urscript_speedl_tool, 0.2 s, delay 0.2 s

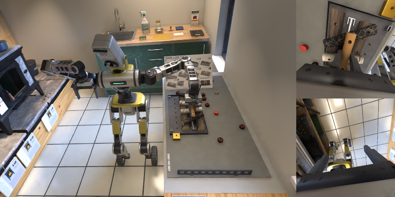R -444 697 1001, 0 100 0, -100 0 5, 110. L 231 915 1065, -1 100 1, -100 -1 4, 25. Base. Camera 1037, -5 60 80, 100 9 0

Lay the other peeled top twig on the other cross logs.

speedl(in_tool([0.000, 0.000, 0.000, 0.00, 0.00, 0.00]), a=5) # right
rq_move(0) # right
speedl(in_tool([0.000, 0.002, 0.035, 0.00, 0.00, 0.00]), a=5) # left
rq_move(254) # left
set_base([0.000, 0.000, 0.00])
